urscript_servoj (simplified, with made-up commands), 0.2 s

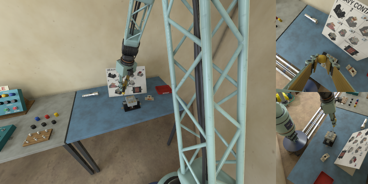R joints -1 23 116 17 28 -35, 746 60 242, 24 14 -96, 38 -92 -4, 31. Torso joints 143. Base. Head -20 38. Camera 61 180 725, 74 -27 -61, -34 -94 0
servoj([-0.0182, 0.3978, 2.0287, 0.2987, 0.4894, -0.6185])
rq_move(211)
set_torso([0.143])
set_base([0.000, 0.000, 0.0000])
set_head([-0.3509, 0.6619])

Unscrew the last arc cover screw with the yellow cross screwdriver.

servoj([0.0003, 0.4135, 2.0024, 0.3435, 0.5439, -0.8965])
rq_move(255)
